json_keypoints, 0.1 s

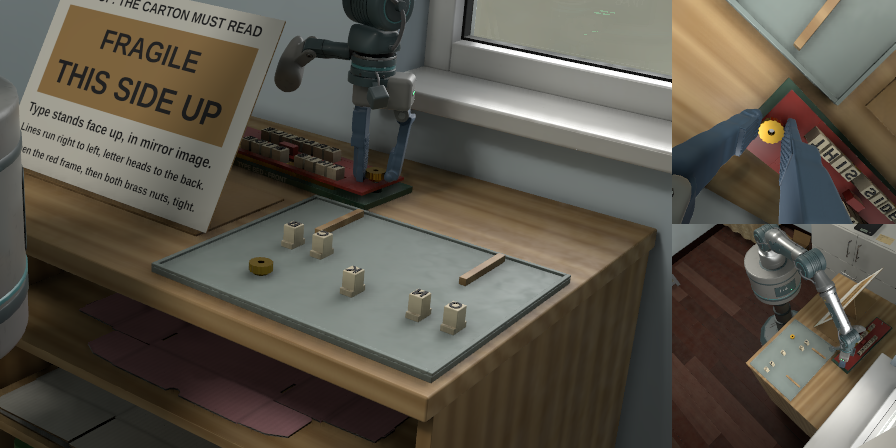R 718 52 39, -1 -1 -100, -67 74 0, 29. Base. Camera -241 -1151 576, 56 74 -37, 81 -58 6
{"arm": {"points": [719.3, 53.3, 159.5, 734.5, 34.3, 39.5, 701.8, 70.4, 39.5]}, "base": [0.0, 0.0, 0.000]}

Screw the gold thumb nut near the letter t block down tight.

{"arm": {"points": [724.6, 56.5, 159.9, 728.1, 37.9, 39.9, 720.4, 75.4, 40.0]}}
